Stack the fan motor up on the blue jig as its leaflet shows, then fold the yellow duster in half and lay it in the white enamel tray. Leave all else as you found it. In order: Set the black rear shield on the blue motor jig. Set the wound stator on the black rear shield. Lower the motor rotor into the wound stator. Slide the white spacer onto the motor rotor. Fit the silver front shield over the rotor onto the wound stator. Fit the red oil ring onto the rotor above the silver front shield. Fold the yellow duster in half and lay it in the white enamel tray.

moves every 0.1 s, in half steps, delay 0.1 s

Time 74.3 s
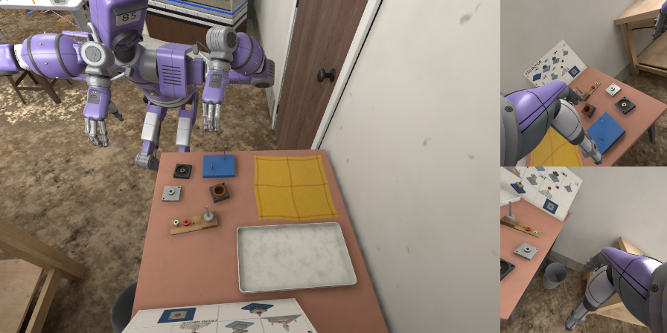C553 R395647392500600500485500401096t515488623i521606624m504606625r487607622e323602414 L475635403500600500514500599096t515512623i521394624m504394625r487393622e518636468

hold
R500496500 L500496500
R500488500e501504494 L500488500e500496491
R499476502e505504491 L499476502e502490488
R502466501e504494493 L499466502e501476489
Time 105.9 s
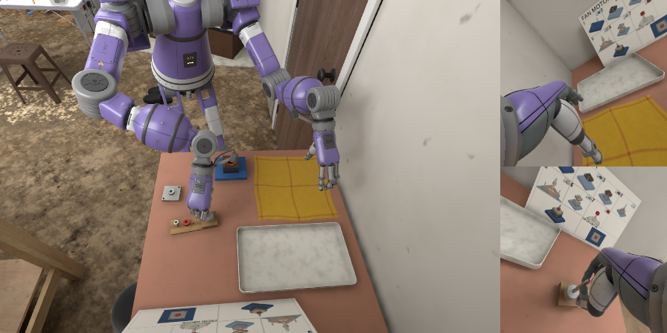C553 R474673335500600499484500401000t518535606i519554607m506544572r490540563e408601378 L558651362500600500473500596096t515512623i521394624m504394625r487393622e531634449

Ri501493497m500500497
Rm500500497r500500497
R500492500m500500497r500501497
R500486500
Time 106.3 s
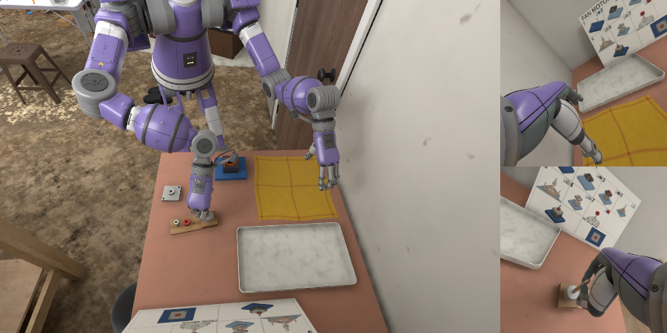C553 R474673335500600499484499401000t517535606i519553608m506544568r490540560e408601378 L558651362500600500473500596096t515512623i521394624m504394625r487393622e531634449

R500476500t501507497m500500497r500501497e497480496
R499470502
R500464500
R501460503m500501498r500501499
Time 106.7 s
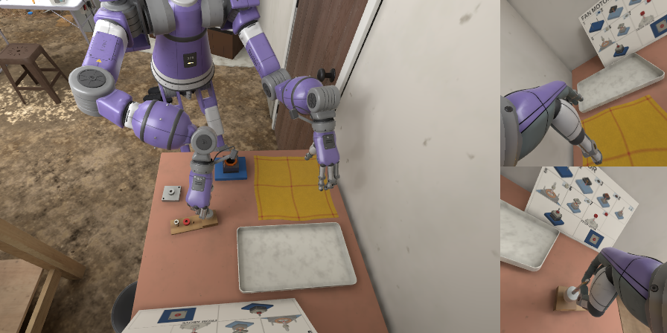C553 R474668336500600499484499401000t517535606i519553608m507544565r490542557e407597377 L558651362500600500473500596096t515512623i521394624m504394625r487393622e531634449

R507460522
R512462545
R521466570
R525470588e516484500
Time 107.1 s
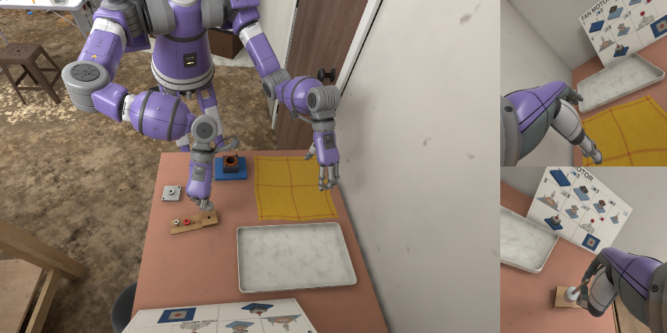C553 R476660341501600499484499401000t517535606i519553608m507545563r490543556e407594377 L558651362500600500473500596096t515512623i521394624m504394625r487393622e531634449

R530472597e525486500
R529474599e533490502
R529480599e539496503
R529480599e549498506
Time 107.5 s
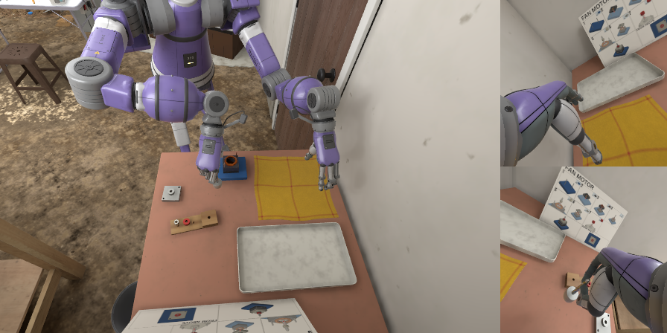C553 R482655361501600499484499401000t517535606i519553608m507545563r490543556e413592377 L558651362500600500473500596096t515512623i521394624m504394625r487393622e531634449

R530484602e554498509
R530486597e562478511
R527498589e563464513
R519510567e554476513
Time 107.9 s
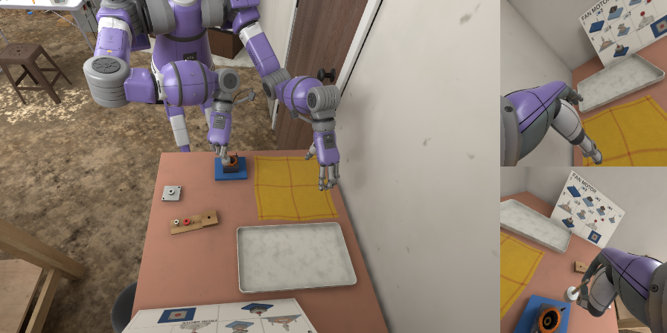C553 R488652382501600499484499401000t517535606i519553608m507545563r490543556e425588379 L558651362500600500473500596096t515512623i521394624m504394625r487393622e531634449

R512524538e536500510
R503542515e515522506
R500542500500500500500e505524503
R500536500e504520502
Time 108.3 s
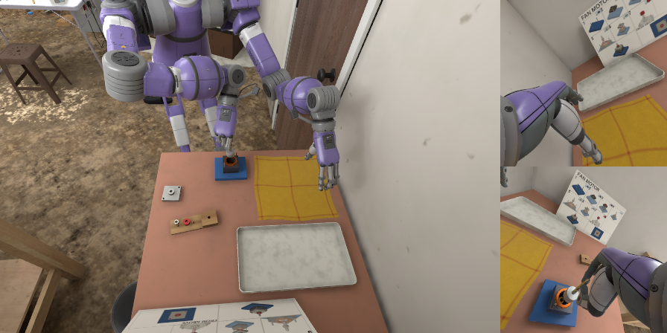C553 R489658389500600499484499401000t517535606i519553608m507545563r490543556e429590381 L558651362500600500473500596096t515512623i521394624m504394625r487393622e531634449

R500522500
hold
hold
hold
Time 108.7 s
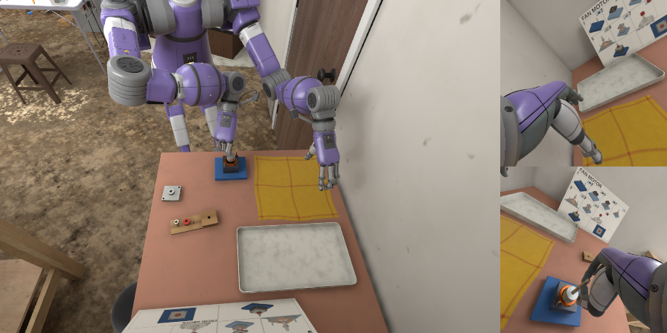C553 R489661389500600499484499401000t517535606i519553608m507545563r490543556e430592381 L558651362500600500473500596096t515512623i521394624m504394625r487393622e531634448

R498500499497500501500t502506497i502493495r500501500
R498500499493500501500
R500502500490500502500
R500504500
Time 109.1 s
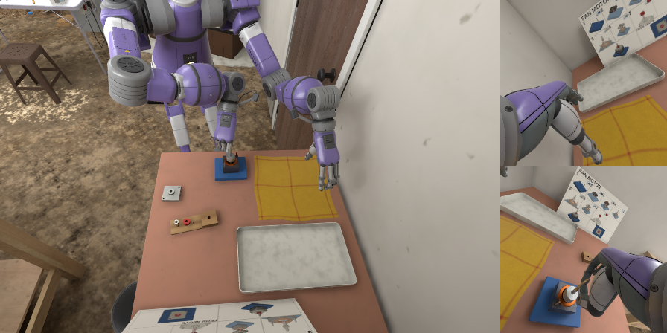C553 R489662388500600496484496401000t518535606i521553608m507545563r490543556e431592382 L558651362500600500473500596096t515512623i521394624m504394625r487393622e531634448

R500508500
R500510500
R500510500
R500510500
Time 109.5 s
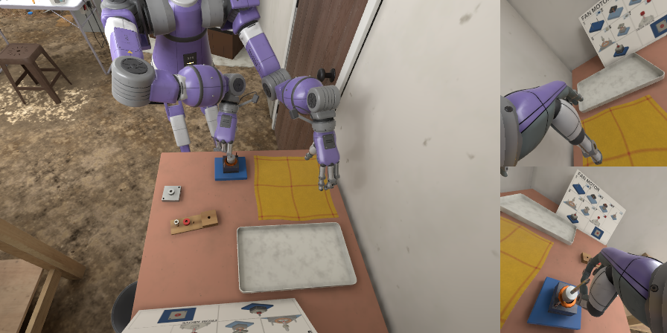C553 R489663388499600494484494401000t518535606i521553608m507545563r490543556e432593382 L558651362500600500473500596096t515512623i521394624m504394625r487393622e531634448

R500512500
R500512500
R500498500
hold
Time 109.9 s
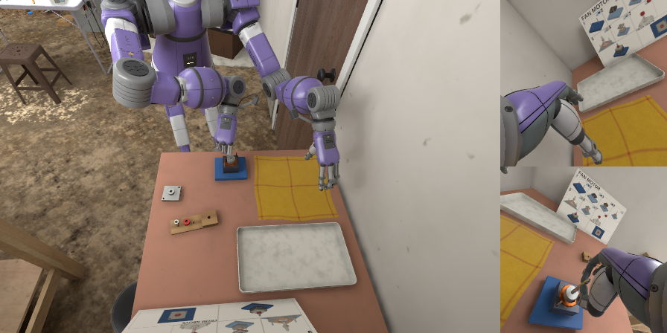C553 R489665388500600494484494401000t518535606i521553607m507545563r490543556e432594382 L558651362500600500473500596096t515512623i521394624m504394625r487393622e531634449

hold
hold
hold
hold
R500494500
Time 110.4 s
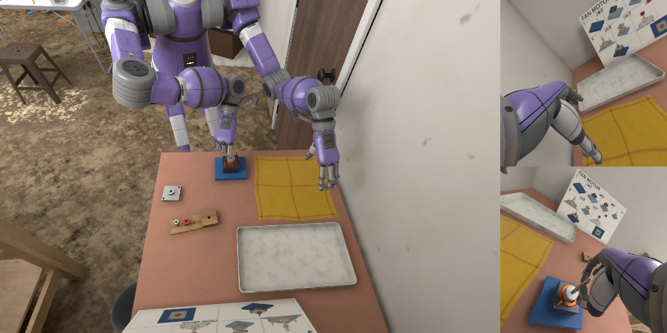C553 R489665388499600494484494401000t518535606i521553608m507545563r490543556e432594382 L558651362500600500473500596096t515512623i521394624m504394625r487393622e531634448

R500490500
hold
hold
hold
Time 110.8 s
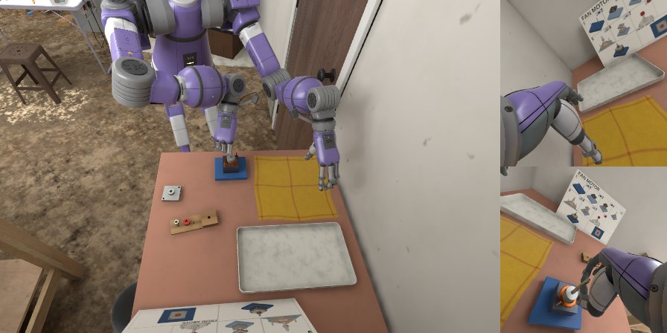C553 R489663388499600494484494401000t518535606i521553608m507545563r490543556e431593382 L558651362500600500473500596096t515512623i521394624m504394625r487393622e531634448

hold
R497500501
R497502501
R497506501
R500508500
R500510500
